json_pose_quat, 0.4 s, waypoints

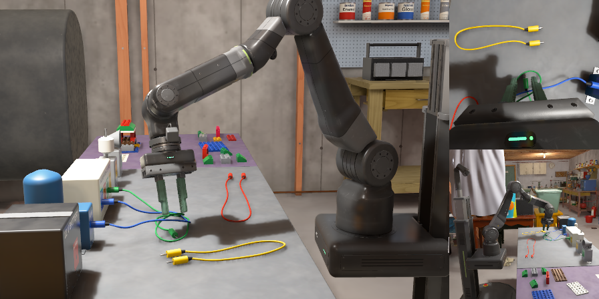R 534 261 825, -15 35 -93, 92 38 0, 30. Base. Camera 421 1417 1189, 0 -98 -20, -100 0 -1
{"arm": {"position": [0.534, 0.261, 0.825], "rotation": [0.161, -0.545, -0.816, -0.106], "gripper": 0.030}, "base": [0.000, 0.000, 0.000]}

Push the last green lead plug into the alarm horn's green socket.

{"arm": {"position": [0.541, 0.250, 0.776], "rotation": [0.159, -0.544, -0.817, -0.105]}}
